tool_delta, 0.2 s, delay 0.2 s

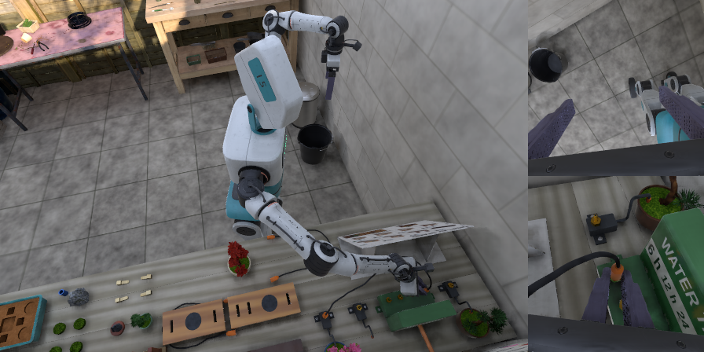R 547 1206 268, 60 79 -14, -23 0 -97, 17. L 233 831 1029, 0 100 0, -12 0 -99, 128. Base. Camera 1273, -5 83 56, 100 6 0

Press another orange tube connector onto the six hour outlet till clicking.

R496501506499499500483 L503501500500500500500 B500500500
